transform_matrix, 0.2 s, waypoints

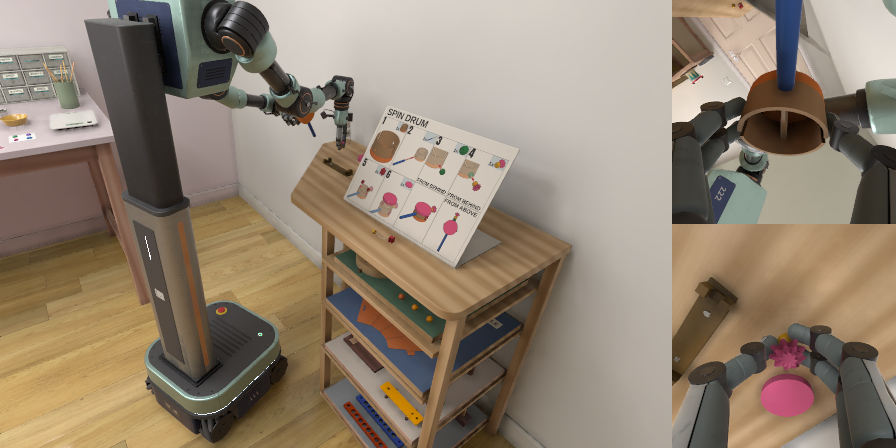R 622 -171 962, 0 0 -100, 91 42 0, 8, tips 0 -13 145, 12 11 146, -12 13 146. L 488 -85 1110, -40 -91 12, 79 -27 56, 65, tips 0 42 145, 12 -40 146, -12 -41 146. Base. Camera -704 -1050 1544, 71 48 -52, 57 -82 3
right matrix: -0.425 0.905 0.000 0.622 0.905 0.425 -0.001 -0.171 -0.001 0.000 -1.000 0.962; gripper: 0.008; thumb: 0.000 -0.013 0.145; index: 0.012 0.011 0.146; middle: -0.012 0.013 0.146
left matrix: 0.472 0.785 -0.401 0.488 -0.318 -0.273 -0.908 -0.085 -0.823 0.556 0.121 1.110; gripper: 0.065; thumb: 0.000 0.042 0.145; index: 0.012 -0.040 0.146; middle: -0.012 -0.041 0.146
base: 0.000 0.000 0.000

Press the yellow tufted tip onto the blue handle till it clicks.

right matrix: -0.417 0.909 0.001 0.622 0.909 0.417 0.000 -0.171 -0.001 0.000 -1.000 0.962; gripper: 0.000; thumb: 0.000 -0.008 0.143; index: 0.012 0.008 0.145; middle: -0.012 0.008 0.145
left matrix: 0.472 0.785 -0.401 0.488 -0.318 -0.273 -0.908 -0.085 -0.822 0.556 0.121 1.110; gripper: 0.049; thumb: 0.000 0.019 0.141; index: 0.012 -0.025 0.145; middle: -0.012 -0.025 0.143
